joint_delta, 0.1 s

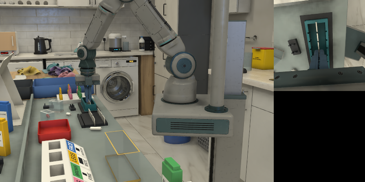R joints -14 30 -26 119 22 34 40, 492 -55 48, 1 -1 -100, -92 -40 -1, 2. Torso joints 537. Base. Camera 110 1258 381, 11 -97 -21, -99 -11 -1

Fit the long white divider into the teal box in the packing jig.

R504506504501505493496498 B500500500
